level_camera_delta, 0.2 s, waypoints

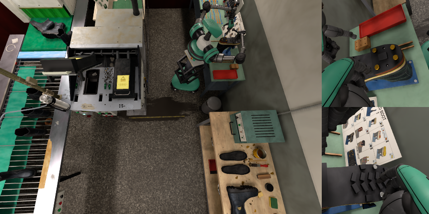R 991 1349 1305, -2 100 -4, 59 5 81, 60, tips 16 -4 125, 15 97 125, 7 44 74, -10 40 66, -22 39 59. L 877 1318 1442, -10 97 22, -38 -24 89, 71, tips 15 12 123, 15 -104 124, 6 -43 74, -10 -40 66, -21 -39 59. Base. Camera 2448, 1 96 27, 100 -1 0

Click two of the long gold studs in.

R470494495497492503511t500492499i500508499m500500500r500500499l500500500 L499512485499500500499t500500500i501499500m500500500r500500500l500499499 B500500500
